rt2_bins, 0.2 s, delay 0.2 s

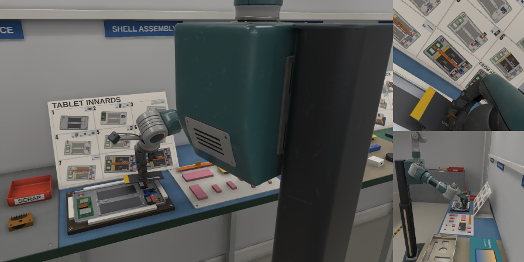R 508 -18 63, 4 -1 -100, 95 -32 4, 0, tips 15 40 124, 23 53 126, 7 52 125, -10 42 56, -22 42 51. Base. Camera -290 382 530, 74 -57 -35, -61 -79 0

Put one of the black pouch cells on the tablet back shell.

0 133 151 124 127 127 127 254 128 128 128 128 128 128 128 128 128 128 128 128 128 128 128 128 128 128
